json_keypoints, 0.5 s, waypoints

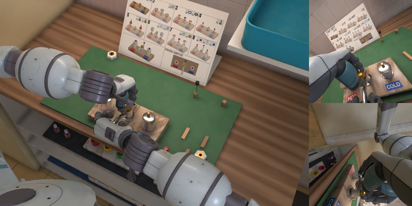R 525 285 108, 56 53 -64, -54 82 20, 22, tips 22 37 153, 30 79 154, 6 80 154. L 599 316 112, 0 0 -100, -87 -49 0, 21, tips 21 -36 153, 34 -78 154, 9 -77 154. Base. Camera 236 -276 1043, 38 46 -80, 76 -65 -1
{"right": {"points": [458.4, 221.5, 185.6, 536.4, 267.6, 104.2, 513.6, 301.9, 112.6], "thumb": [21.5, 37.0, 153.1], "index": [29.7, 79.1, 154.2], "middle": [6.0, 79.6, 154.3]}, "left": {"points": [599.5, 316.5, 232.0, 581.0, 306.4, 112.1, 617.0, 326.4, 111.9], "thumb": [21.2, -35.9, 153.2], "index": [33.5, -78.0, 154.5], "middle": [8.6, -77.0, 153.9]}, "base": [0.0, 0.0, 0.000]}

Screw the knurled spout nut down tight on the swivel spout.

{"right": {"points": [458.3, 221.8, 185.6, 536.4, 267.8, 104.2, 513.6, 302.1, 112.6], "thumb": [21.7, 37.1, 153.1], "index": [29.9, 79.1, 154.2], "middle": [6.0, 79.2, 154.4]}, "left": {"points": [599.8, 317.8, 233.1, 589.0, 320.4, 113.1, 610.9, 312.9, 113.2], "thumb": [22.8, -55.7, 147.3], "index": [32.2, -66.8, 151.0], "middle": [8.5, -68.9, 150.9]}, "base": [0.0, 0.1, 0.000]}
